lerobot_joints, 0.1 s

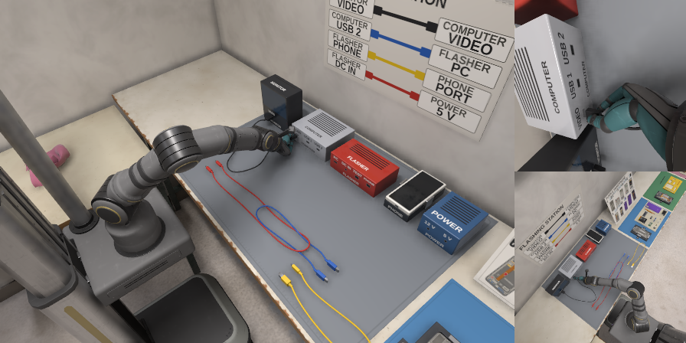R joints 48 46 51 102 138 -8 -18, 633 13 35, 83 53 -14, -1 -24 -97, 0, tips 17 31 104, 14 47 105, 5 38 53. Torso joints 490. Base. Camera 73 -718 796, 35 62 -70, 81 -57 -11
{"j1.pos": 47.6, "j2.pos": 46.5, "j3.pos": 51.2, "j4.pos": 101.8, "j5.pos": 138.0, "j6.pos": -8.4, "j7.pos": -18.2, "grip.pos": 0, "thumb_x.pos": 16.7, "thumb_y.pos": 30.7, "thumb_z.pos": 104.1, "index_x.pos": 13.5, "index_y.pos": 47.3, "index_z.pos": 104.9, "middle_x.pos": 5.3, "middle_y.pos": 37.6, "middle_z.pos": 52.6, "t1.pos": 490.0, "forward.pos": 0.0, "left.pos": 0.0, "turn_left.pos": 0.0}

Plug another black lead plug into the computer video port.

{"j1.pos": 47.0, "j2.pos": 47.8, "j3.pos": 51.5, "j4.pos": 99.5, "j5.pos": 137.9, "j6.pos": -9.8, "j7.pos": -18.6, "grip.pos": 0, "thumb_x.pos": 19.4, "thumb_y.pos": 59.2, "thumb_z.pos": 89.6, "index_x.pos": 19.8, "index_y.pos": 19.5, "index_z.pos": 88.6, "middle_x.pos": 5.3, "middle_y.pos": 37.6, "middle_z.pos": 52.6, "t1.pos": 489.9, "forward.pos": 0.2, "left.pos": 0.0, "turn_left.pos": 0.0}
